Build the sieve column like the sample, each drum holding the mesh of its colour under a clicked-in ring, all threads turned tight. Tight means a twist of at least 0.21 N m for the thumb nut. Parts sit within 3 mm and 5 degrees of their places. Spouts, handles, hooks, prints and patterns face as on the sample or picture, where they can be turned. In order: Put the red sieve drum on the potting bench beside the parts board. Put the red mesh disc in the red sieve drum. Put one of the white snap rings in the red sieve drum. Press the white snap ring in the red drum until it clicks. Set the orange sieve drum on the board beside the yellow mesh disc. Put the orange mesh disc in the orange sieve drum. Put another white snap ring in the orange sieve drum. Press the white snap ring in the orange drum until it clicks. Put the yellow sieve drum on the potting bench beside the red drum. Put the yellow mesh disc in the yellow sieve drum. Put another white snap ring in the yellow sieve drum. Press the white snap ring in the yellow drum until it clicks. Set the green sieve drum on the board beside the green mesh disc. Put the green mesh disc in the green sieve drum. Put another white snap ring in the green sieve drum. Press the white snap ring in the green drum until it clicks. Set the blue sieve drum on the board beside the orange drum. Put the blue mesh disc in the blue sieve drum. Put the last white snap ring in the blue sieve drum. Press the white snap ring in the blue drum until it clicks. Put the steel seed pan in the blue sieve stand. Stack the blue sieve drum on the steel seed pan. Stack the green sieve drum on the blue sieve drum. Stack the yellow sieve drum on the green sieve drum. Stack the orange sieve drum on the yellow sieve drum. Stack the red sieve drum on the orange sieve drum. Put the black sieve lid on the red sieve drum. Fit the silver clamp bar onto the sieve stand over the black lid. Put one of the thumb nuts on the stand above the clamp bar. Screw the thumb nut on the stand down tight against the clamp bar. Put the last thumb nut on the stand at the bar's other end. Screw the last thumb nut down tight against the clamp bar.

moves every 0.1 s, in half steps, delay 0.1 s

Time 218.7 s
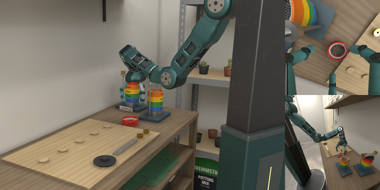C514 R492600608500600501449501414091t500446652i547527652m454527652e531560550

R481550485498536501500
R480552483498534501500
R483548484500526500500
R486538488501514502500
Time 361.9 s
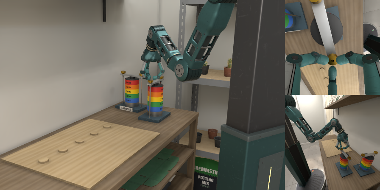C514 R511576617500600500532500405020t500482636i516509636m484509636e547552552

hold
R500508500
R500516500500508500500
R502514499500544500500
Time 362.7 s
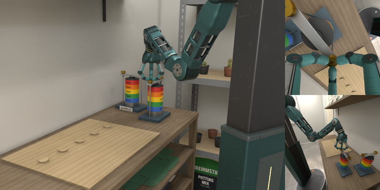C514 R511577616499600500485500401019t500482635i515509636m485509636e543551552

R500506500499602498500i500500502m500500502
R501498502499566498500t500499502
R501490502500520500500
R501492502498464501500i501500501
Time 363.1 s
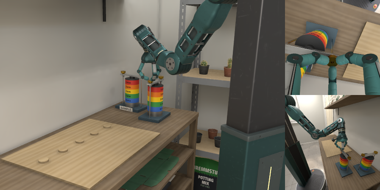C514 R511577616500600500428500430019t500482636i515509637m485509637e536546557

R502496499498420501500m500500499
R501498498500398500500t500500499i500500499
R501498498502394499500
R500500500500394500500
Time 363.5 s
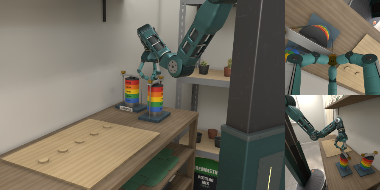C514 R511576616500600499467499406019t500482637i516509637m485509637e540549554

R501502502500402500500
R501510502501436502500
R502516499501482502500
R502514499500538500500
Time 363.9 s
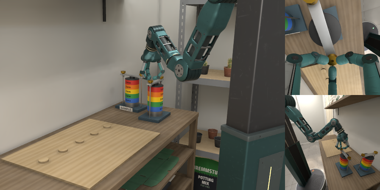C514 R511577617500600500531500405019t500482636i515509636m485509636e547552551

R499510498500582500500
R499508498498604499500t500500501
R500508500498610499500
R498508501499610498500m499500501
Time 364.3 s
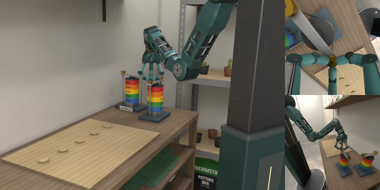C514 R511577616499600500486500401018t500482635i515509636m485509636e543551552

R500506500499602498500t500499502i501501502m499500502
R500498500499566498500
R500490500499522498500
R500490500500466500500
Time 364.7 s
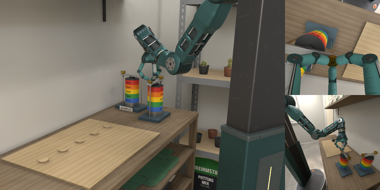C514 R511577616499600500429499430019t500483636i515509636m485509636e537546557

R500494500500420500500
R502498499500398500500t500500499i500500499m500500499
R502498499502394499500
R502500499500394500500
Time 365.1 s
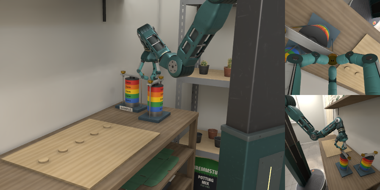C514 R511576616500600499467499406020t500482637i516509637m484509637e540549554

R502502501500400500500
R501510502501436502500
R500518500501482502500
R499514498500540500500
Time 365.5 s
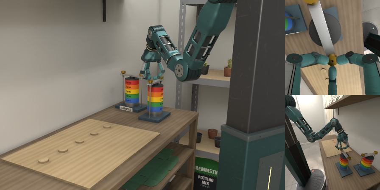C514 R511577617500600500531500405020t500482636i516509636m484509636e547552552

R499508498500582500500t500500501
R499508498499604498500
R500508500498608499500m499500502
R500508500498610499500
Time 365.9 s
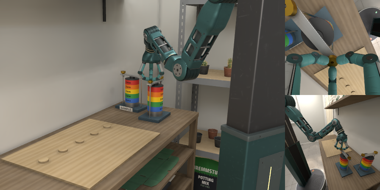C514 R511578616499600500486500401019t500483635i516509636m485509635e543551552

R500506500499604498500t500499502
R500498500499568498500t500499503
R500490500499520498500i499499500m499501502
R501490502499464498500t500499502
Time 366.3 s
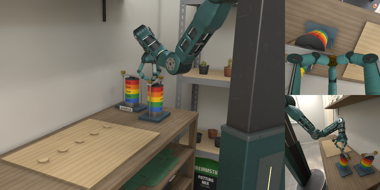C514 R511577616499600500429499430019t500483636i516509636m485509636e537546557

R502494499500420500500
R503498497500400500500t500500499m500500499
R501498498500396500500
R500500500500394500500
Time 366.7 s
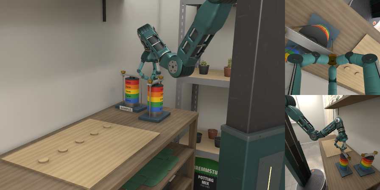C514 R511576616500600499467499406019t500482638i515509636m484509637e541549554

R501500502501400502500t500500499
R501500502502436501500
hold
R500500500
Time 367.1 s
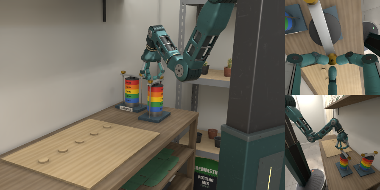C514 R511576616500600500531500405019t500482636i515509636m484509636e547552552

hold
R500502500
R500510500
R498518501498508501500
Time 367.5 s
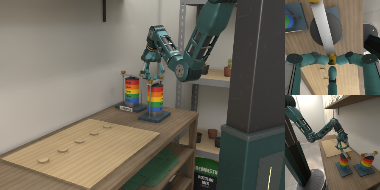C514 R511576616500600500532500405019t500482636i515509636m484509636e547552552

R498514501498542501500
R499510498498580501500i501500501
R499508498499602498500m500500501
R498508501499608498500t500499501
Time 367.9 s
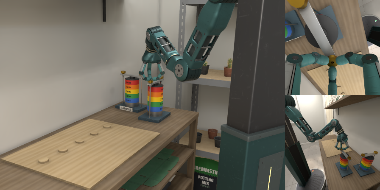C514 R511577616499600500504500400018t500483635i514508636m485509636e545552551

R498508501499608498500t500499502
R498506501499602498500
R498498501499566498500i502501502m499501502
R500492500499520498500t500499502
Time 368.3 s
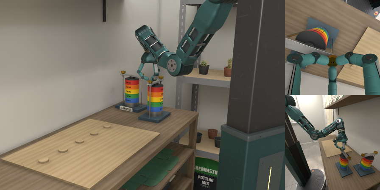C514 R511577616499600500430500428018t500483636i515509636m485509636e536546557

R500492500498462501500m499500501
R500494500498418501500i500500499
R504496499500398500500t500500499m500500499
R504498499502394499500
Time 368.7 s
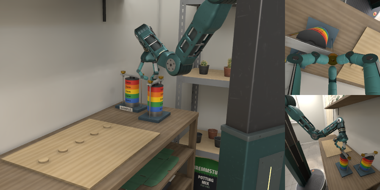C514 R511576617500600499450499414020t500482637i516509637m484509637e538548555

R502500499501394502500
R501502502501402502500
R499510502501438502500
R500518500500482500500
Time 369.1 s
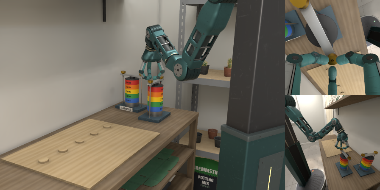C514 R511576617500600499522499402020t500482636i516509636m484509636e546552552

R499514498500538500500
R499508498500582500500i500500501
R499508498499604498500t500501500
R500508500499610498500m500500502
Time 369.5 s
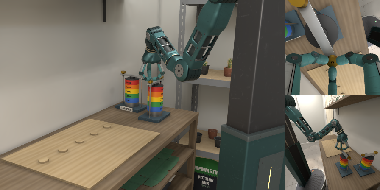C514 R511578616499600500505500400020t500481637i515509635m485509635e545552551

R498506501499610498500i501501503
R498504501499602498500m499501503
R500498500499566498500t500502500
R500490500499522498500i502501503
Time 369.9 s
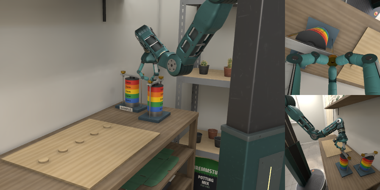C514 R511578617499600500436499424018t500481637i514508635m486508636e537547556

R500492500499466498500
R500494500500420500500t500501499i501500500m499500500
R501498498500398500500t500499499m500500499
R502498499501394502500t500499500i500500499
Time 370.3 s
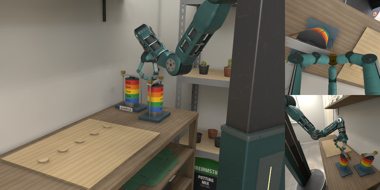C514 R511576617500600499450499414019t500483637i516509638m484509638e538548555

R502500499501394502500i500500499
R502502501501402502500
R501510502502436499500
R500516500502482499500
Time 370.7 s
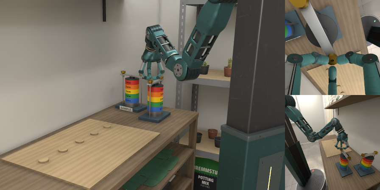C514 R511576616500600499522499402019t500482637i516509637m485509637e546552552

R499514498500538500500
R499510496498582501500
R499510498498604499500
R500510500498610499500t500499501
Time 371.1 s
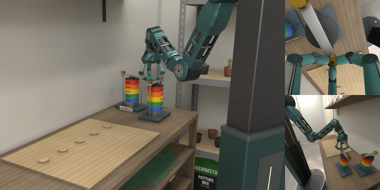C514 R511577616499600500505500400018t500483636i515509636m485509636e545552551

R500508500499610498500
R500506500499602498500t500498502
R500498500499568498500i501501502m499501502
R500490500499522498500
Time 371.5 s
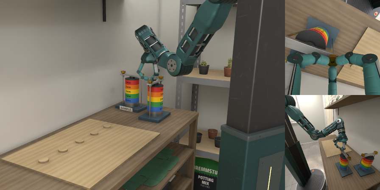C514 R511578617499600500436499423017t500483635i515508635m485508635e537547556

R500490500499464498500t500498502
R502494499500420500500
R503500497500398500500t500500499m500500499
R502500499501396502500t500501499i500500499
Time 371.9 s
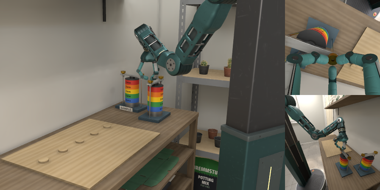C514 R511576617500600499450499414020t500481637i516509637m484509637e538548555

R502500499501394502500
R501500502500402500500
R501500502502436499500
hold
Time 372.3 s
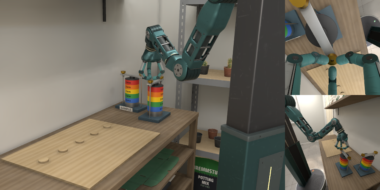C514 R511576616500600499522499402019t500482636i516509636m485509636e546552552

R500500500501496502500
hold
hold
Rt500497500i503501500m497502500
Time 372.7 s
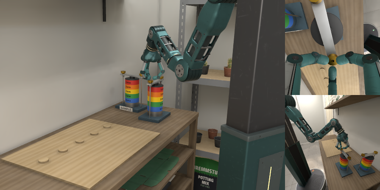C514 R511576617500600500533500405019t500482636i516509636m485509636e547552552

Rt500491500i507504500m493504500
Ri507504500m493504500
hold
hold
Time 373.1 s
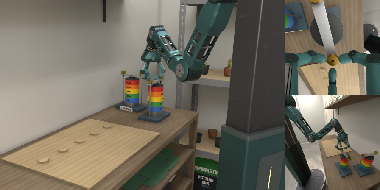C514 R511576617500600500532500405034t500474637i521512636m479512636e547552552

hold
hold
R500506500
R499512498
R499516498499500498500
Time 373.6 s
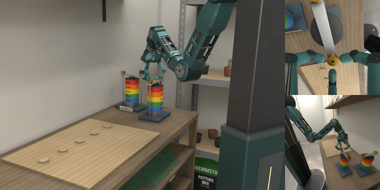C514 R511577617500600500532500405037t500473636i523513636m477513636e547552552

R500516500
R500510500
hold
hold
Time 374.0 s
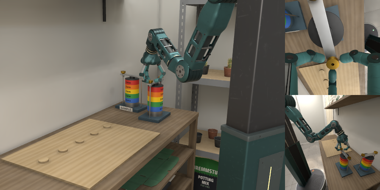C514 R511579617500600500532500405037t500473636i523513636m477513636e547553551

Rt500504500i498499500m502499500
Rt500510500i493496500m507496500
Rt500502499i499499499m501499499
Rt500505497i493496496m507496496
Rt500498500i497498500m503498500
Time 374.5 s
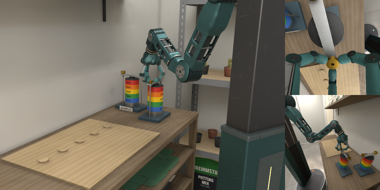C514 R511579617500600500532500405028t500479636i519511636m481511636e547553551

Rt500498501
R500500500t500502499i496498498m504498498
Rt500508495i489494492m511494492
Rt500513492i484491487m516491487
Rt500509495i487493491m513493491
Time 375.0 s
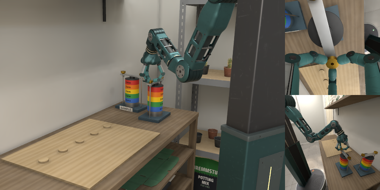C514 R511579616500600500532500405023t500480635i517510635m483510635e547553551

Rt500509494i486492489m515492489
R500504500t500510494i485491489m515491489
R501506502500506500500
R501506502500532500500
R500506500500558500500
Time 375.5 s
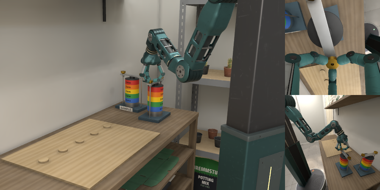C514 R511580616500600500528500404023t500480635i517510635m483510635e547553550

R500506500498574501500
R500506500498578499500
R500506500499580498500
R500506500499574498500
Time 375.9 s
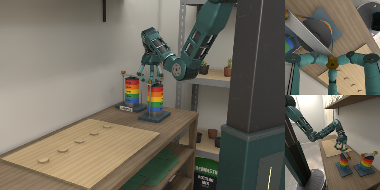C514 R511580616500600499478499402023t500480635i517510635m483510635e543551552

R501504502500548500500
R501504502500522500500
hold
hold
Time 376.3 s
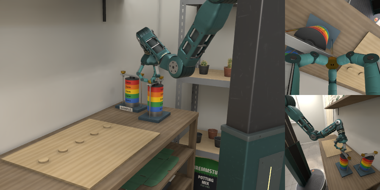C514 R511580616500600500452500412022t500480635i516510634m483510635e540549554

R501504502499536498500
R501504502499566498500
R501504502499554498500
R501504502500524500500
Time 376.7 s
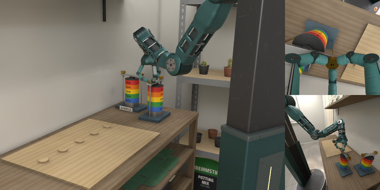C514 R511580616500600500430500428023t500480635i517510634m483510635e537547556

hold
hold
Rt500508495i488494492m512494492
Rt500503499i496498498m505498498
Rt500499500i500500501m500500501
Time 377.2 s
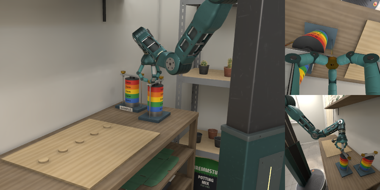C514 R511580616500600500428500431023t500480635i517510635m483510635e537546556

Rt500498500i501501500m499501500
Rt500498500i502501500m498501500
Rt500497500m498501500
Rt500496500i503502500m497502500
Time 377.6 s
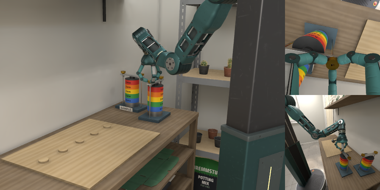C514 R511580616500600500427500432026t500478635i518511635m482511635e537546556

Ri503502500m497502500
hold
Rt500499501i502501501
R500500500500494500500t500499501m499501501
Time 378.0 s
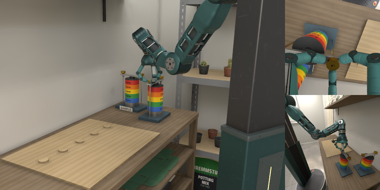C514 R511580617500600500427500432034t500475635i521512635m478512635e537546556

R500500500500460500500t500499501i501501501
R500500500498422501500
R499500498500402500500
R502500499501406502500
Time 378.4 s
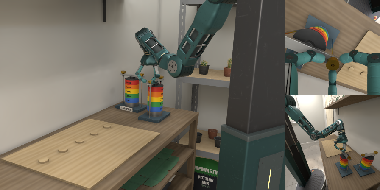C514 R511580617500600499456499410036t500474636i522513636m478513636e539549554

R504496499501440502500
R504494499
hold
hold
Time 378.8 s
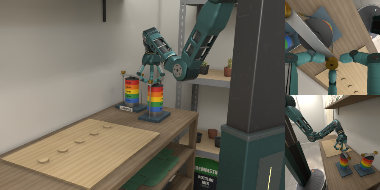C514 R511580616500600499491499400036t500473636i523513636m478513636e544552551

R500500500t500503500i498499500m502499500
Rt500509500i493496500m507496500
Rt500501500i499499500m501499500
Rt500505497i493496496m507496496
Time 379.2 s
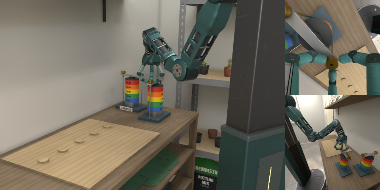C514 R511580616500600499490499400028t500478636i519511636m481511636e544552551

Rt500498500i498499500m499500500
Rt500498501i497498501
Rt500500501i500500501m502499500
Rt500505497i494496496m509495495
Rt500510494i489494491m514492491
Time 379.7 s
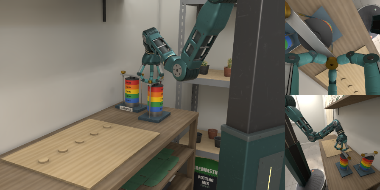C514 R511580616500600499490499400027t500477636i517510636m481511636e544552551

Ri489493492
Rt500507496i490494493
R500502500t500508496i489493492m513492491
R500504500500504500500t500510494i487492490m515491489
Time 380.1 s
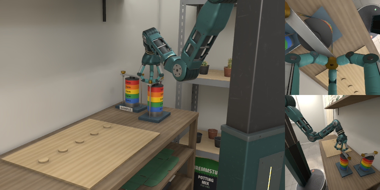C514 R511580616500600499490499400023t500480635i516509635m483510635e544552551

R500504500500522500500t500511494i485491489m516491488
R500504500499544498500
R501504502499556498500
R501504502500556500500t500511493
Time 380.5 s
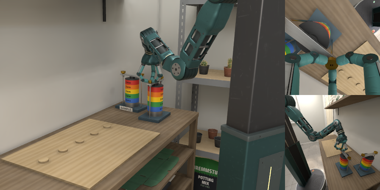C514 R511580616500600500471500404022t500480635i515509634m483510635e542551552

R501504502500538500500
hold
hold
R501504502500538500500
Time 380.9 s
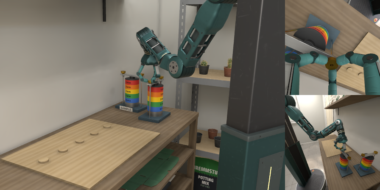C514 R511580616500600500452500412023t500480635i516509635m482510635e540549553

R501504502500568500500
R501504502499556498500
hold
hold
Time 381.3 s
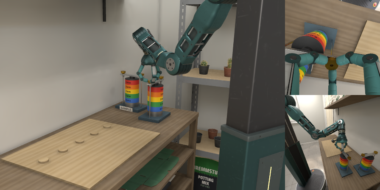C514 R511580616500600500427500431022t500480635i515509634m482510635e537547556

R502502501500502500500
Rt500508495i489494492m513493491
Rt500503499i496498498m505497498
Rt500499500i500500501m500500501
Rt500498500i501501500m499501500
Rt500498500i502501500m498501500
